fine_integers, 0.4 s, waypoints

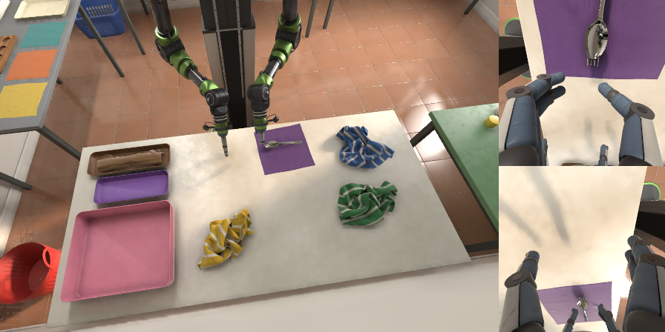R 362 -87 75, 0 1 -100, -100 0 0, 126, tips 0 -75 146, 12 74 147, -12 74 147. L 362 87 76, 0 1 -100, 100 1 0, 49, tips 0 33 146, 12 -33 146, -12 -32 147. Base. Camera 997 -33 1057, -44 4 -90, 13 99 -1
36179,-8709,7543,-22166,22164,168,12610,0,-7504,14568,1151,7389,14678,-1152,7359,14696,36212,8656,7626,-22011,-22294,-81,4884,0,3343,14565,1151,-3286,14649,-1151,-3216,14700,0,0,0

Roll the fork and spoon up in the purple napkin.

36065,-8175,7651,-22192,22194,76,12610,0,-7521,14503,1152,7350,14698,-1151,7348,14704,36079,9198,7611,-22047,-22329,-30,4841,0,3292,14569,1152,-3316,14651,-1151,-3171,14702,-1894,8595,34
